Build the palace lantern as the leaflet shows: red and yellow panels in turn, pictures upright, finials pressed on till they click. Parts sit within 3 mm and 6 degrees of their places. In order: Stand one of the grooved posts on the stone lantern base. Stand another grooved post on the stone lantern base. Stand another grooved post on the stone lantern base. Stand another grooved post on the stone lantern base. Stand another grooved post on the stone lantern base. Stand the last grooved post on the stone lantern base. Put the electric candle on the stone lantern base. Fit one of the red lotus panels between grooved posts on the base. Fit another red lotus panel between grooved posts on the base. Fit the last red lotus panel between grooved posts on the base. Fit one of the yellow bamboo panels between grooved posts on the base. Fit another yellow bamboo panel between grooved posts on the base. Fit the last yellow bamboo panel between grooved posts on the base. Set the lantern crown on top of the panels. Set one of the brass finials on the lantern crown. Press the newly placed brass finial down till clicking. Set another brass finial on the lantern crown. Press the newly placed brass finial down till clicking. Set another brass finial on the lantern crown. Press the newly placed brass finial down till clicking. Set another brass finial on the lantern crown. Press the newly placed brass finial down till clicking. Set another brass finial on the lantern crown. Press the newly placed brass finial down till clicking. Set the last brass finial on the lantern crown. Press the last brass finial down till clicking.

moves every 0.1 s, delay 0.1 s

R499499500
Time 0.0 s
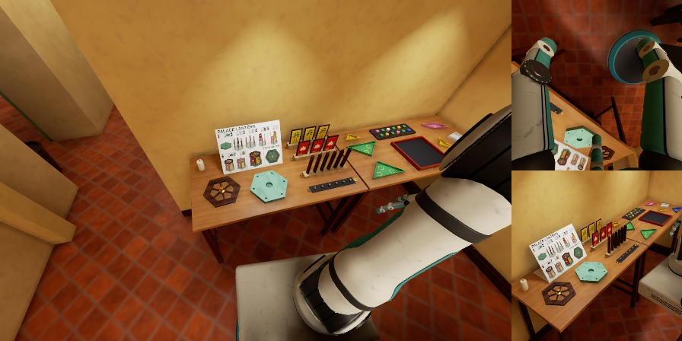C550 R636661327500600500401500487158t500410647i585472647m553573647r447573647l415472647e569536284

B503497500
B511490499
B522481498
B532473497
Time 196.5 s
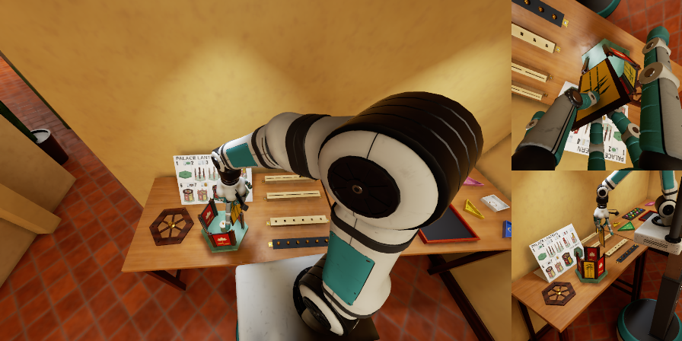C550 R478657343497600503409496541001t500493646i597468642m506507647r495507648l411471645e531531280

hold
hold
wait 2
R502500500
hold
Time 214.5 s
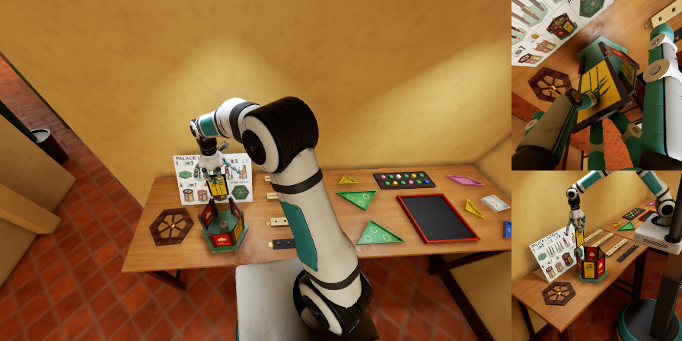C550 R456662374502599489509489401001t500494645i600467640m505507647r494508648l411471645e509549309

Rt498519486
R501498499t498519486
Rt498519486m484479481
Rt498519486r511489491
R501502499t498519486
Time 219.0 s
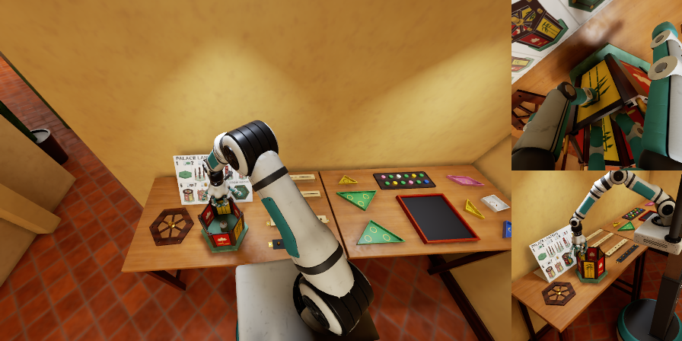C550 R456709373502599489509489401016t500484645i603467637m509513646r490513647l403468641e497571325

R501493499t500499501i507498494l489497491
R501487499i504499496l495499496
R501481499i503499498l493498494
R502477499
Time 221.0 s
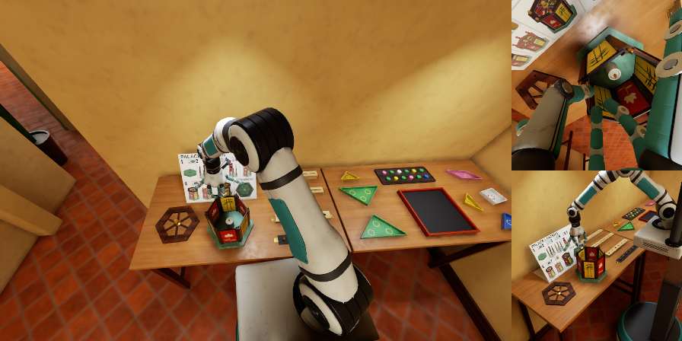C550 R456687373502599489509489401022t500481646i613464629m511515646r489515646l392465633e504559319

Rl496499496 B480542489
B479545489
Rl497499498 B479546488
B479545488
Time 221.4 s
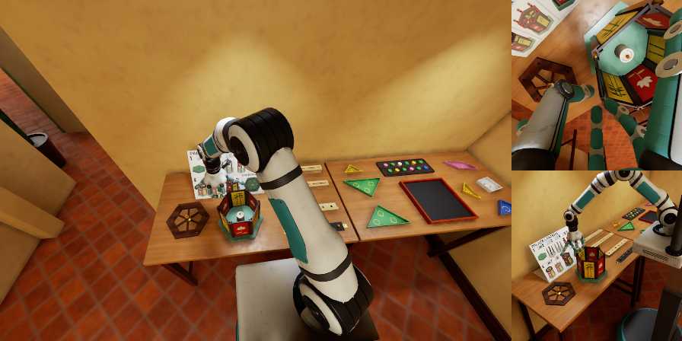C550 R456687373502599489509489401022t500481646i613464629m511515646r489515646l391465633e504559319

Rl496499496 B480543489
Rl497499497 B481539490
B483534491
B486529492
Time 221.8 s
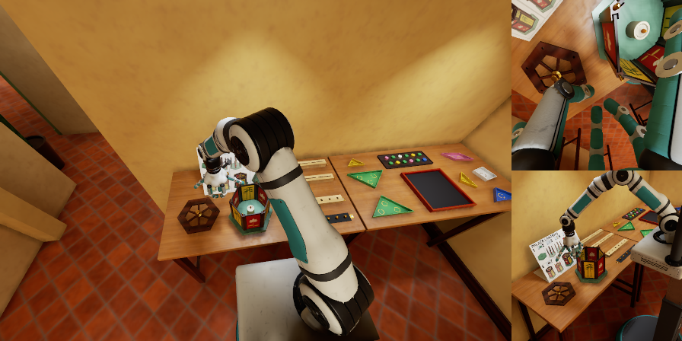C550 R457687374502599489509489401022t500481646i613464629m511515646r489515646l388464630e505559320

B489523494
B492516496
B496509498
hold
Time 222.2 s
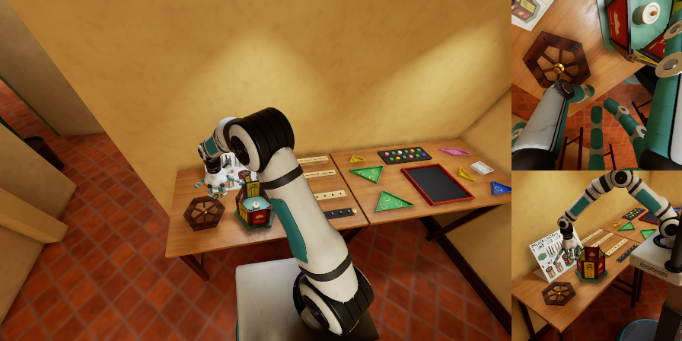C550 R457687374502599489509489401022t500481646i613464629m511515646r489515646l387464629e504559319

hold
hold
hold
hold
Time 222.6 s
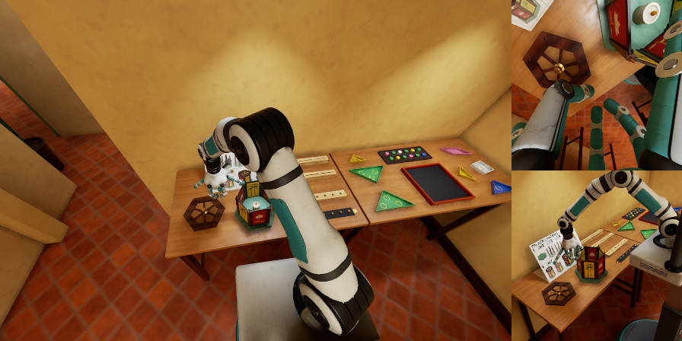C550 R456687373502599489509489401022t500481646i613464629m511515646r489515646l387464629e503559318

R493502500501505500500t500496500m503503500r498503500
R485506503502511499500t500492500m505506500r496506500
R476511504503519499500t500492500m505507500r495507500
R469514505504527499500
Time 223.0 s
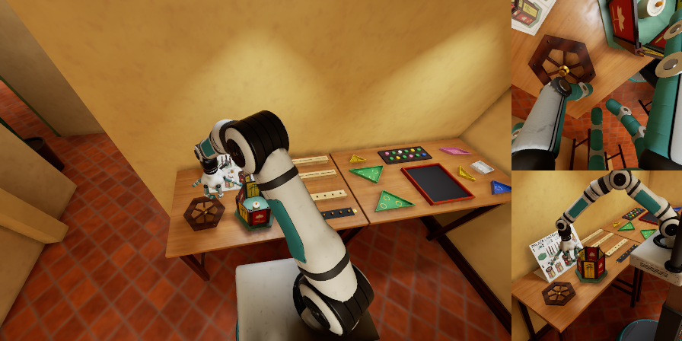C550 R452689375502600491497491400031t500476646i613464629m514519646r486519646l387464629e501561319

R467516506504532499500
R468518505504532499500
R472527505503529499500
R475537504503525500500
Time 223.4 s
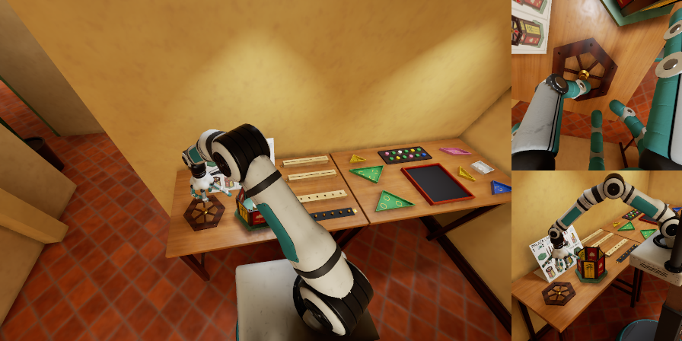C550 R437697377501600496453497412040t500472646i613464629m516523646r484523646l387464629e493570321

R481545503503519500500
R485547502502513501500
R489545501502509501500
R491539501502507501500
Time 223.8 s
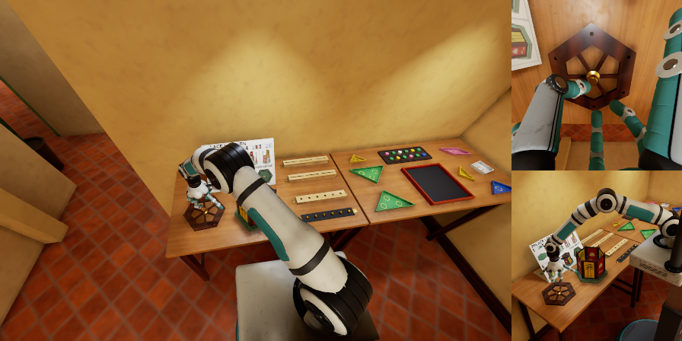C550 R429717379501600498432499427040t500472646i613464629m516523646r484523646l387464629e485586324

R493530500502505501500
R495521500501504501500
R498510500
R500502500
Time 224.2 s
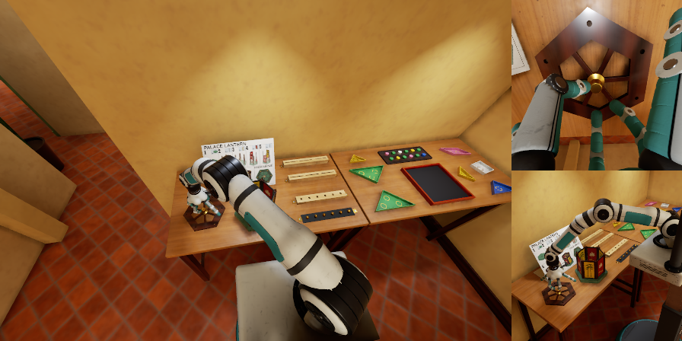C550 R426730379500600499426500432040t500472646i613464629m516523646r484523646l387464629e481599326

hold
hold
R502505499
R503513499
R502518499
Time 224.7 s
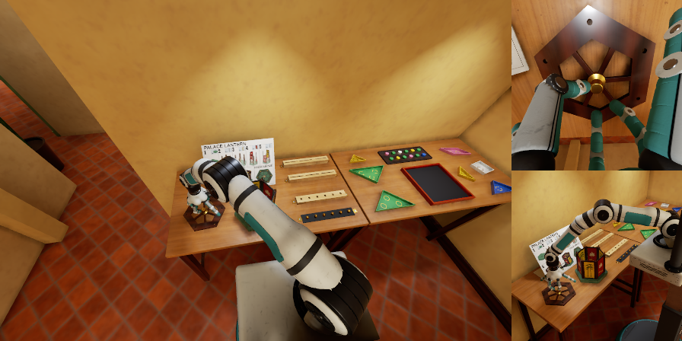C550 R425731380500600500426500432040t500472646i613464629m516523646r484523646l387464629e481600326

R501520499
R501519499
R501516499
R501509499
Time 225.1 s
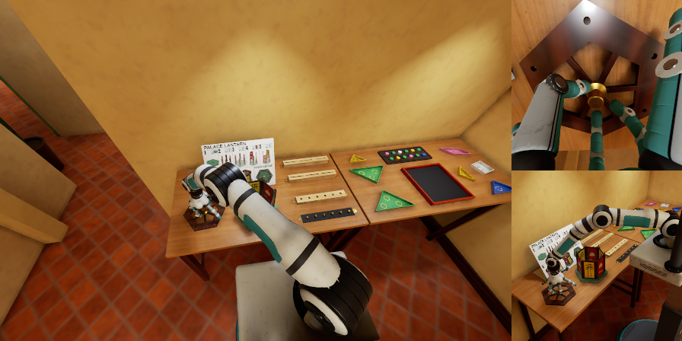C550 R426740379500600499426500432040t500472646i613464629m516523646r484523646l387464629e480608327

hold
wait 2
Rt500503500m498497500r502498500
Rt500504500m497496500r503496500
Rt500504500
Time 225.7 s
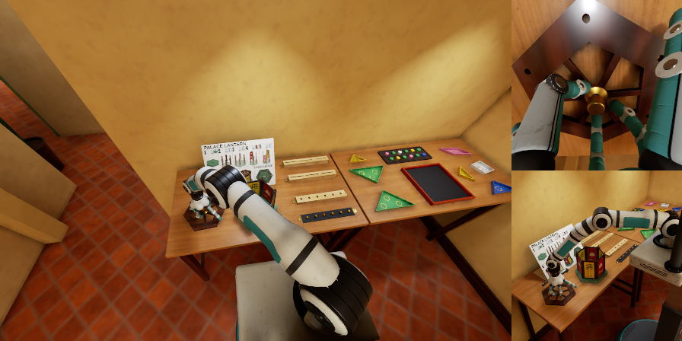C550 R426742379500600500427500432039t500473646i613464629m516522647r484522646l387464629e480610327

Rt500504500m497496500r503496500
Rt500504500m497496500r503496500
Rt500504500m497496500r503496500
Rt500504500m497496500r503496500
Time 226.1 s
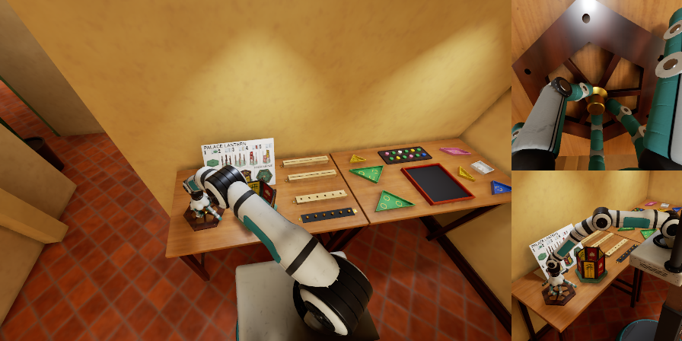C550 R426742379500600500427500432028t500478646i613464629m513518647r487518647l387464629e480610327

Rt500504500m497496500r503496500
Rt500499500m497496500r503496500
Rt500504498m498497498r502497498
Rt500513493i496501503m493490493r507490493l504501504
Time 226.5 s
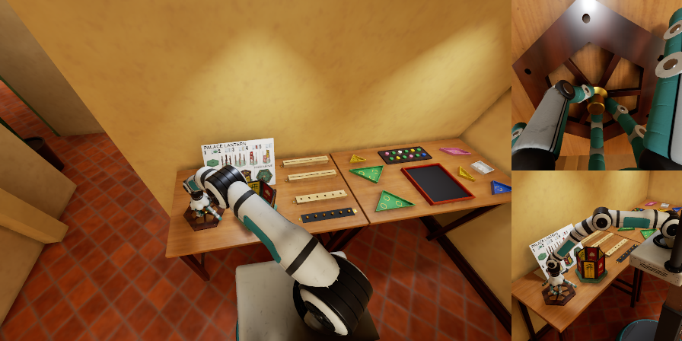C550 R426742379500600500426500432021t500480647i613464629m510514648r490514648l387464629e480610327

Rt500522487i494502505m488484488r512484488l506502505
Rt500524485i494502505m487482486r513482486l506502505
Ri494502505l506502505
Rt500523485i494502505r512484488l506502505
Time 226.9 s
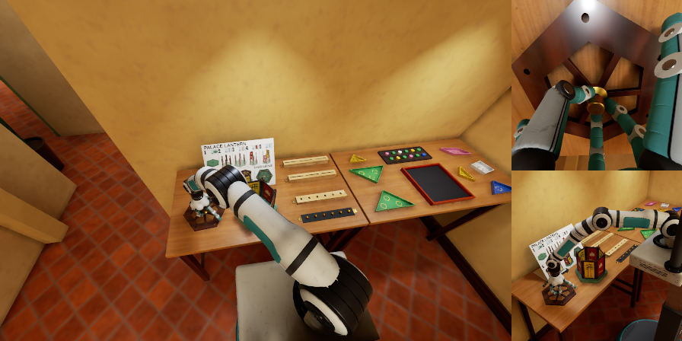C550 R426742379500600499426499432016t500483646i607465634m509512646r491512646l393465634e480610328

Ri494502504m488484488l506502505
Ri494502504l506502504
R501495499i494502504r511484488l505501503
R501488499i493502504
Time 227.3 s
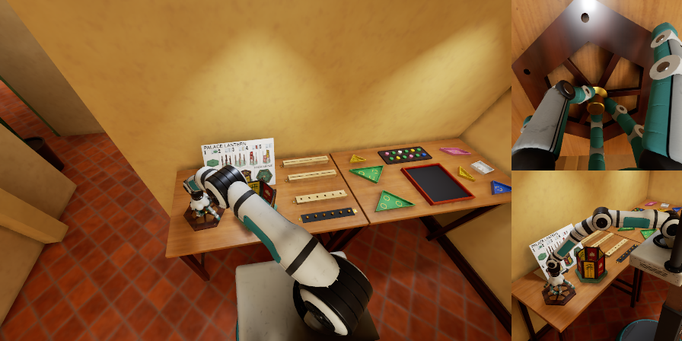C550 R426742379500600499426500432016t500483646i600468639m509512646r491512646l400468640e480610327

R502478500i493502504l505501503
R505468500
R509458499i495502503l504502502
R512451499
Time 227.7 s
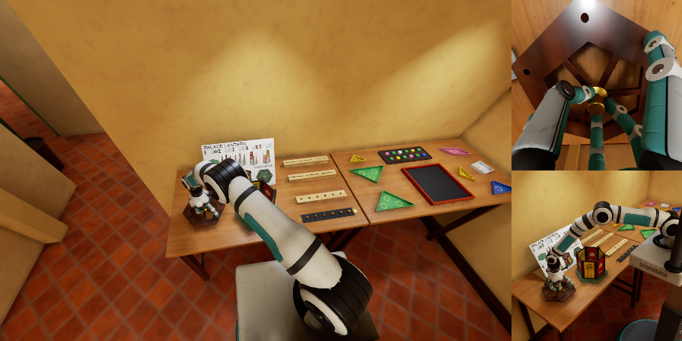C550 R427732379500600500426500432016t500483646i593470644m509512646r491513646l405469643e481602327

R514447499l502501501
R515447499l503501501
R515447500
R515447500
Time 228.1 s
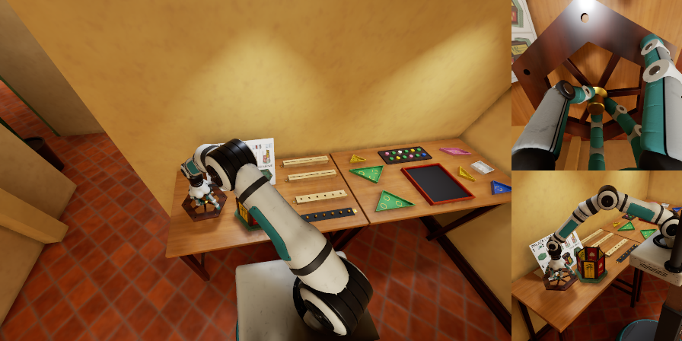C550 R433710379500600500427500432016t500483646i590471645m509512646r491513646l409470644e486583324

R518449500m489484488r510483488l502500501
R523454499
R532464499
R543477499500501499500
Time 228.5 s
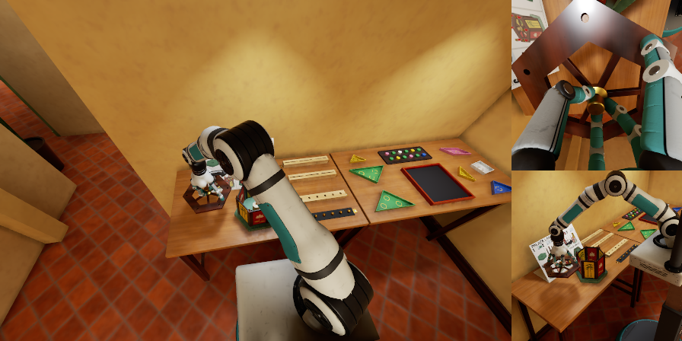C550 R441690380500600500426500432016t500483646i589471645m509512646r491512646l411471645e495567319

R550489500
R553495500
R553497499
R553498499500501500500
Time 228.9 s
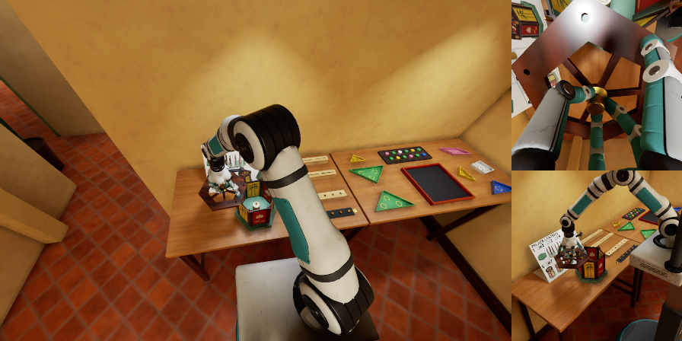C550 R462686380500600500426500433016t500483646i589471645m509512646r491512646l411471645e505557317

R554498499
R554498499
R550498500
R544498500
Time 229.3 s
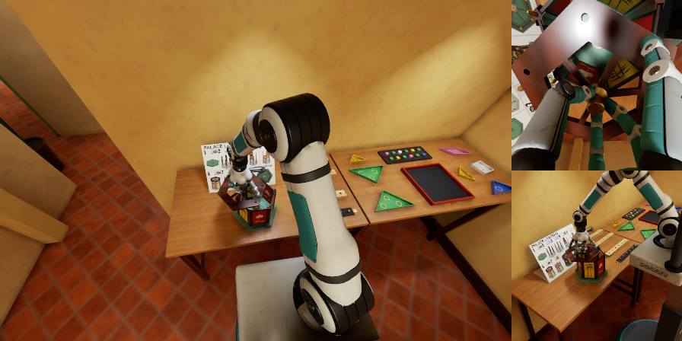C550 R485686380500600500425500433016t500483646i589471645m509512646r491512646l411471645e516550317

R535498499
R526498499t500524484r509483488
R517499499
hold
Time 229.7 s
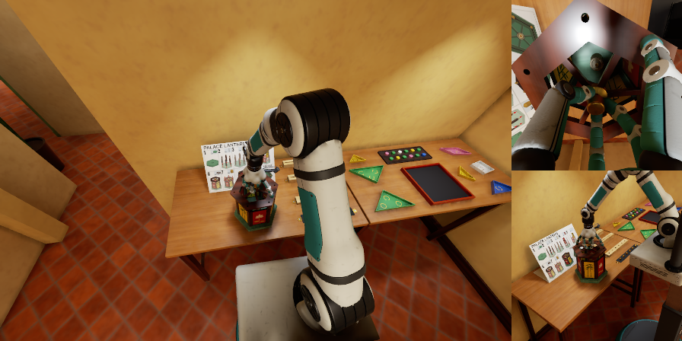C550 R498686380500600500425500433016t500483646i589471645m509512646r491512646l411471645e523548316

hold
hold
Rm490484489
hold
R502500499
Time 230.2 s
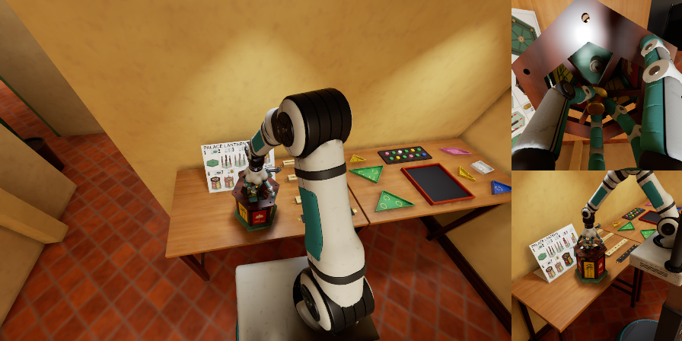C550 R499686380500600500425500433016t500483646i589471645m509512646r491512646l411471645e524548316

R502503499
R502504499
R501504499
R501504498
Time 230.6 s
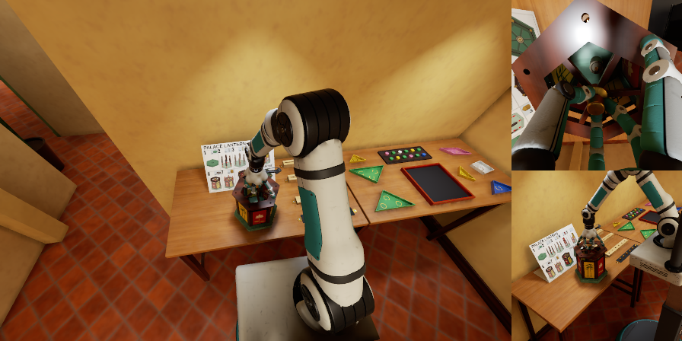C550 R500688380500600500425500433016t500483646i589471645m509512646r491512646l411471645e523548317

R501504498
R501504499
R501504500
R501504499
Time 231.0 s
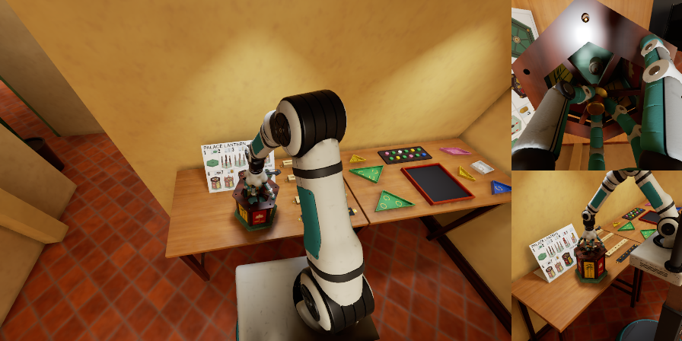C550 R499690380500600500425500433016t500483646i589471645m509512646r491512646l411471645e523550318

R502504499
R502504499
R501504499m491483489r508483489
R501504499
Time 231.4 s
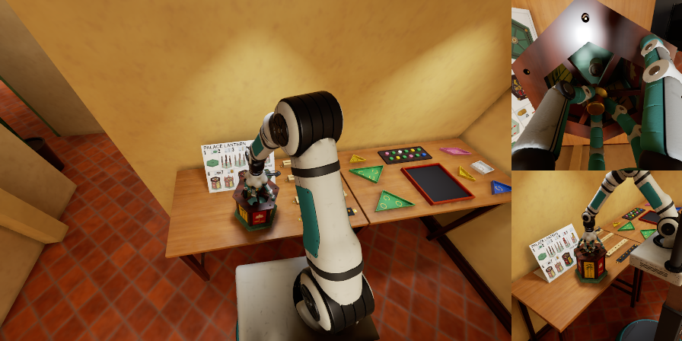C550 R500693380500600500425500433016t500483646i589471645m509512646r491512646l411471645e522551320

R501503499501500500500
R501504499
R501504498
R501503499
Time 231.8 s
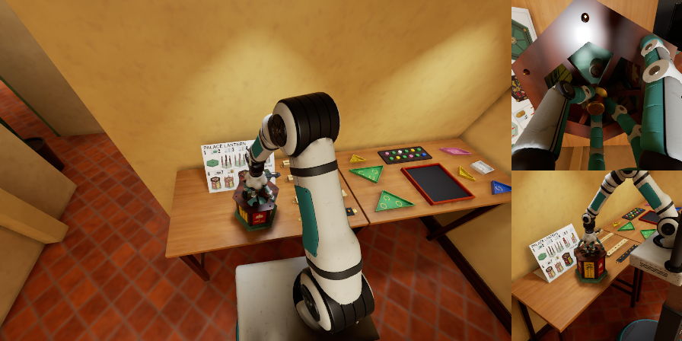C550 R499695380500600501425501433016t500482646i589471645m509512646r490512646l411471645e522552321

R501498499
hold
hold
R502499499
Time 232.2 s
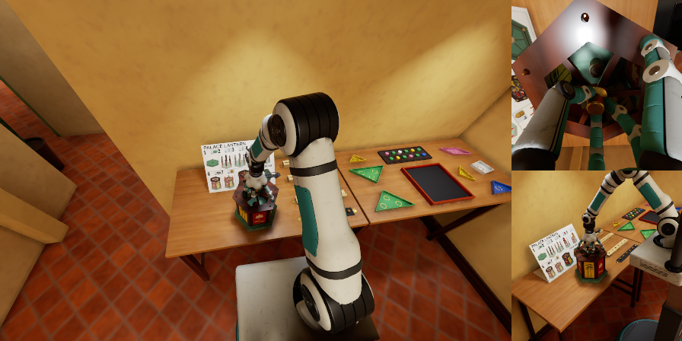C550 R499695380500600500425500433016t500482646i589471645m509512646r490512646l411471645e522552321

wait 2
Rt500517490m495489494r505489494
R501498499t500504498m499497499r501497499
R501497499t500499500m500501500r500501500
Rm500501500r500501500
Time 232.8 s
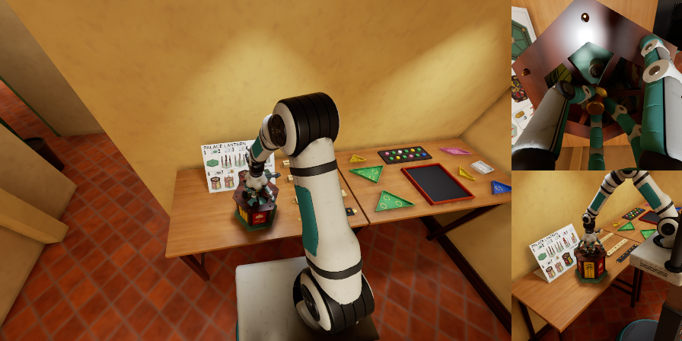C550 R499695380500600500425500434017t500482646i589471645m509512646r490512646l411471645e522552321

Rt500500499m500501499r500501499
Rt500500499m501500499r499500499
Rt500497499m502502499r498502499
Rt500493500i510497495m506508500r495507500l490497495
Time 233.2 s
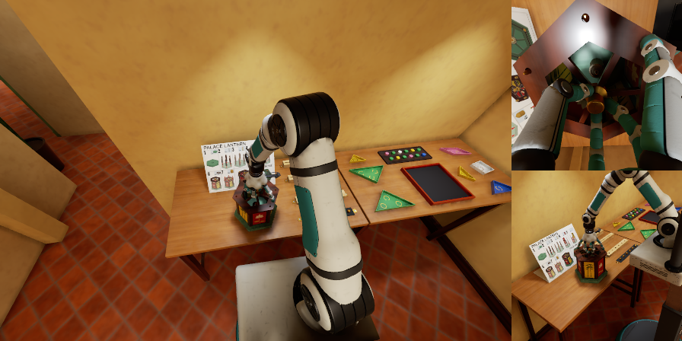C550 R499695380500600501425501433022t500479646i589471645m511514646r489514646l411471645e522552321

Rt500491500i516495490m506509501r495508501l485495491
Rt500495500i515495489m504507501l482494488
R502498499t500499500i509497493
R502492499i509497492l490497492
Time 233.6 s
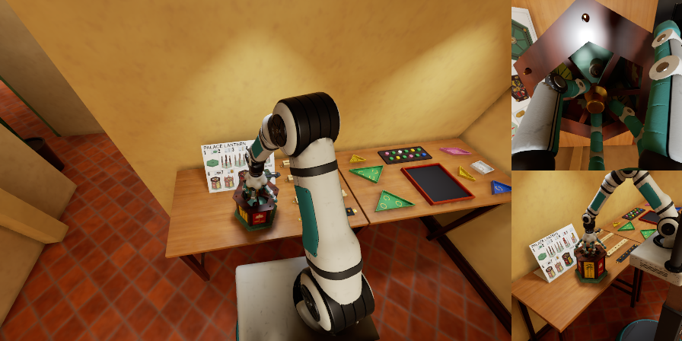C550 R499695380500600501425501433039t500471646i604467636m516522646r484521646l395466636e522552321

R501483499i507497494
R502471499
R504463499500501500500i503499498l498500498
R513466501499504500500
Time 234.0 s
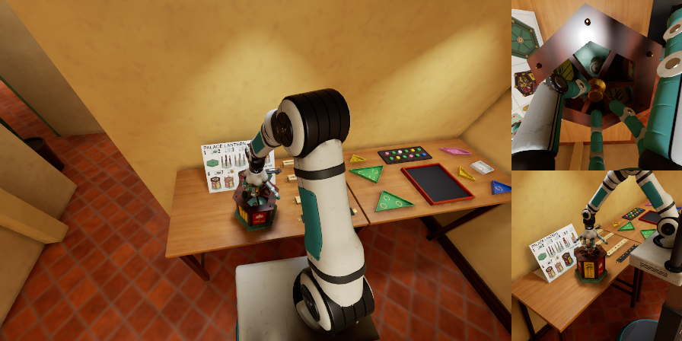C550 R500686380500600501425501434040t500472646i612463630m516523646r484522647l388464630e523548317

R523475502499508500500l499500499
R534491503500512501500
R541506502500516500500
R545517501500520500500
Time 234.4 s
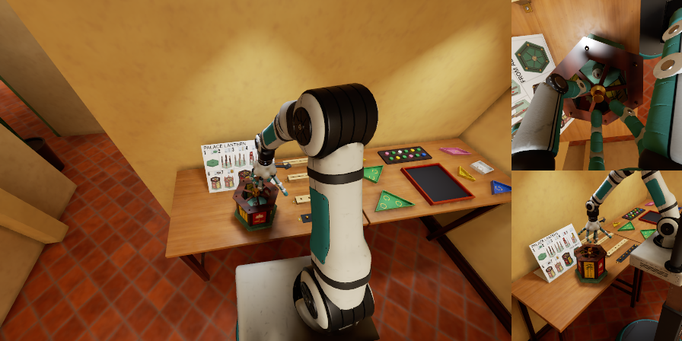C550 R511678382500600500416500445040t500472646i613463629m516523646r484522647l387464629e529543312

R546521500500522500500
R548522497500524500500
R548523495500525500500
R546525494500525499500
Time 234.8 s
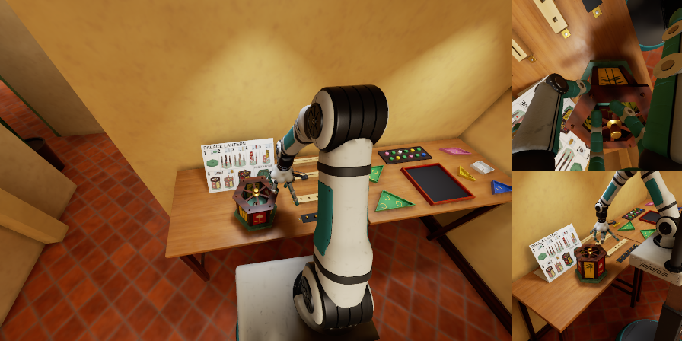C550 R531688381499600500403499477040t500472646i613463629m516523646r484522647l387464629e536546316

R543528492500524499500
R539533492501521499500
R536537492501519500500
R532540491500517500500
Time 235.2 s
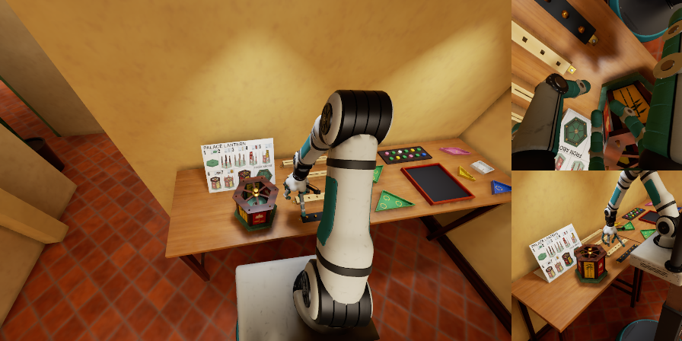C550 R549702379500600500401500511040t500472646i613463629m516523646r484522647l387464629e545551324

R530541491500515499500
R530541490500513499500
R529540489500512500500
R526537490501510500500
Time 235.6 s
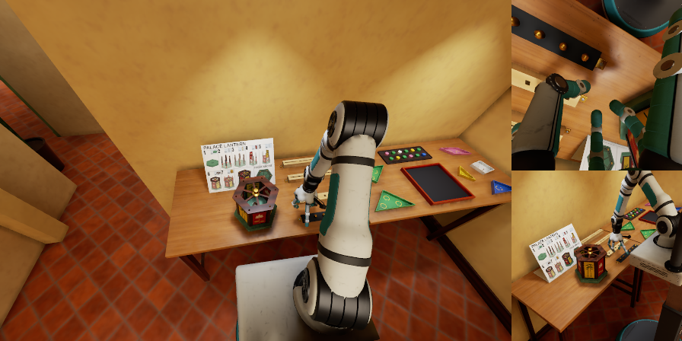C550 R562720375500600499406500533040t500472646i613463629m516523646r484522647l387464629e553562334

R522532491501508499500
R517524493500506499500
R512517494500504500500
R506509496
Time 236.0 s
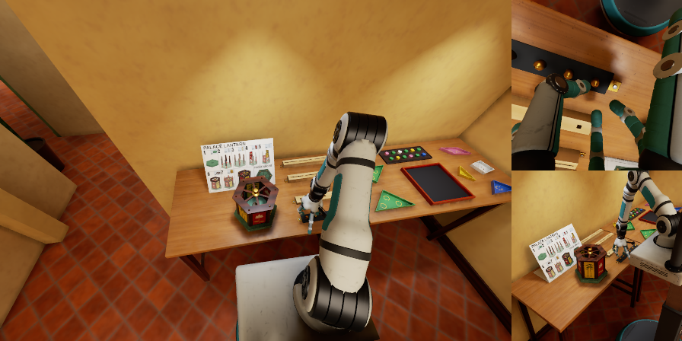C550 R570733372500600500410500543040t500472646i613463629m516523646r484522647l387464629e561573340

R502502498501501499500
hold
R500499499500500500500
hold
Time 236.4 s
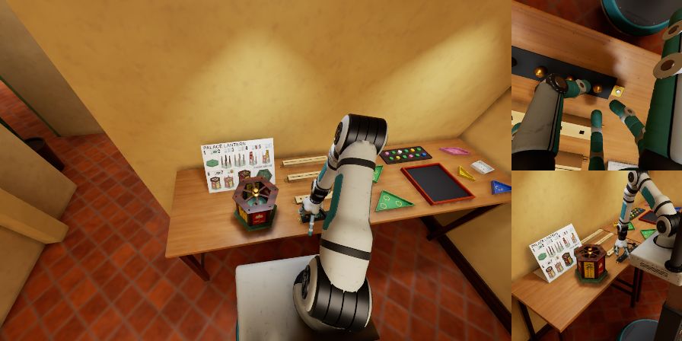C550 R571735371500600500411500545040t500472646i613463629m516523646r484522647l387464629e563575340

hold
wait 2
R499499499
hold
hold
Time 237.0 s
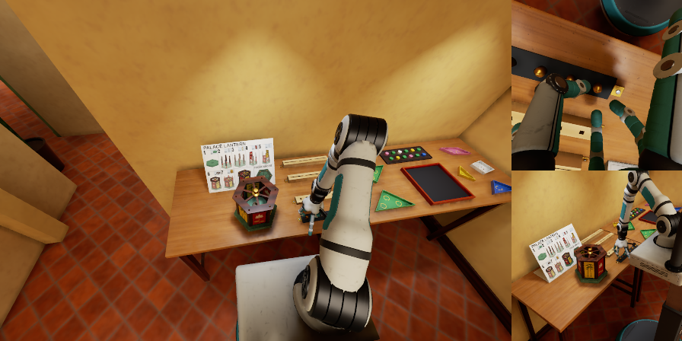C550 R571735371500600500411500545040t500472646i613463629m516523646r484522647l387464629e563575340

hold
R499509499t500503500m498497500r502497500
R499518499t500504500m497496500r503496500
R500521499t500504500r503496500
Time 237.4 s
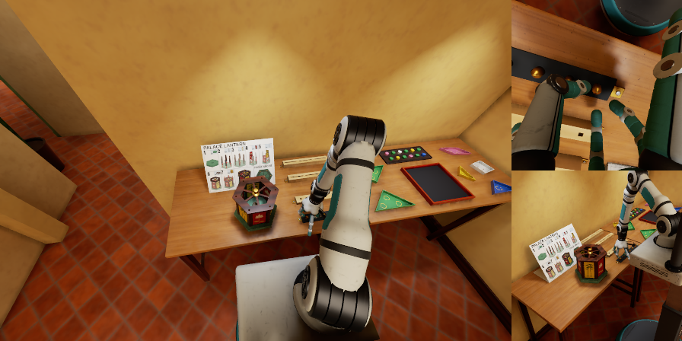C550 R571737371500600500411500545037t500474646i613463629m516522647r484521647l387464629e563576341

R500517499t500502499m499498499r502498499
R500509499t500508497i498501502m496494497r505494497l503501503
Rt500502500i500500499m499499500r501499500l500499500
Rt500503499i499500500m498497499r502497499l501500501
